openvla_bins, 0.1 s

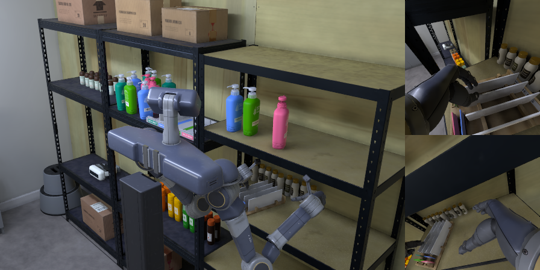R 441 265 1743, -32 15 94, 93 -13 34, 96, tips 15 -12 123, 21 106 124, 4 106 125, -13 107 122, -28 104 102. L 222 262 2128, 39 67 64, 55 39 -74, 13, tips 15 -33 124, 24 -61 125, 6 -61 125, -10 -40 66, -21 -39 60. Base. Camera 1139, 0 -93 -37

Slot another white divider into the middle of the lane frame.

128 128 128 128 128 128 255 128 128 128 128 128 128 128 128 128 128 128 128 128 128 128 136 126 132 122 130 130 34 128 128 128 128 128 128 128 128 128 128 128 128 128 128 128 128 128 128
